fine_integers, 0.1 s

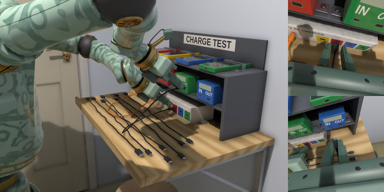R 524 -241 170, 76 -1 -64, -1 -100 1, 11. L 587 -75 55, 77 -1 -64, -1 -100 1, 24. Base. Camera 101 -854 372, 43 85 -30, 89 -45 -1
52415,-24085,17004,28384,-127,13187,1119,58655,-7517,5495,28359,-139,13273,2373,0,0,0

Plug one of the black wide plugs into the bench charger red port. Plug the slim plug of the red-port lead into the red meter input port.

52583,-20132,16845,28382,-129,13175,0,56219,-4501,8039,28431,107,13299,2373,-21,0,2
